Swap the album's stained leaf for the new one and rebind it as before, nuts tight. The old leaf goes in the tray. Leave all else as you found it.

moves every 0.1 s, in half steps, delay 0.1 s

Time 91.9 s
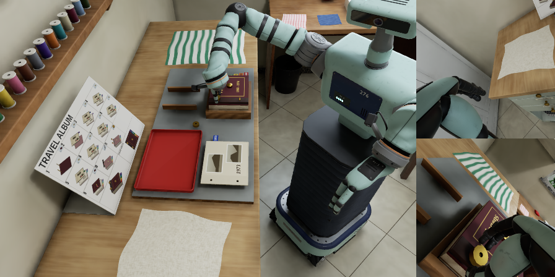C549 R495696476500600500531500595036t513515604i520563605m505564605e517635518 L567649333500600500583500556081t513510603i518411604m503410605e652634327

R500498503500604500500
R500498503499602502500
R502498504499602502500
R502498504500604500500
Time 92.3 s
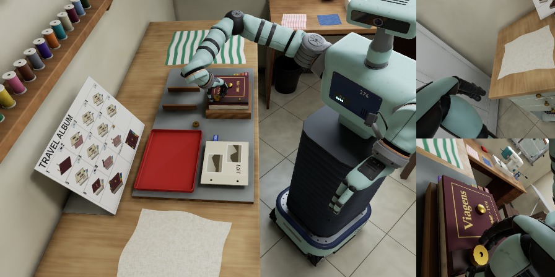C549 R494696476499600500585501552036t513515604i520563605m505564605e516641520 L567649333500600500583500556081t513510603i518411604m503410605e652634327

R503498502500604500500
R502498501499604502500
R502498501498604503500
R503498502496604502500e541494563
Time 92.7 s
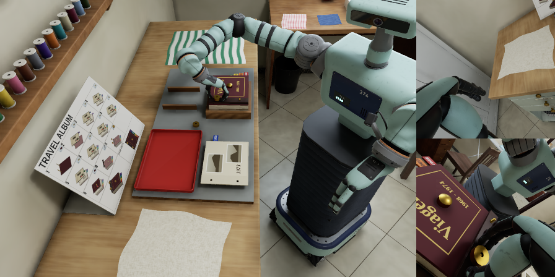C549 R494696477499600501597501474036t513515604i520563605m505564605e519650531 L567649333500600500583500556081t513510603i518411604m503410605e652634327

R504498501497604500500
R503496500497604500500
R503496500498606503500
R503498500498606503500
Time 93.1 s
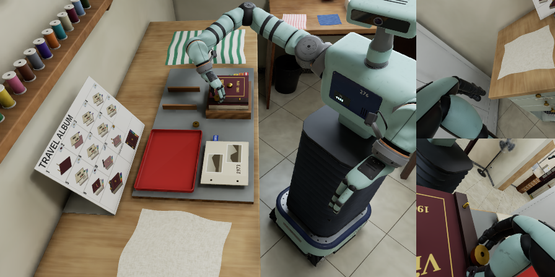C549 R494696477500600502538501408036t513515604i520563605m505564605e534644548 L567649333500600500583500556081t513510603i518411604m503410605e652634327

R503498500498604503500
R503496500496596502500
R504494498496558502500
R506496499499518502500
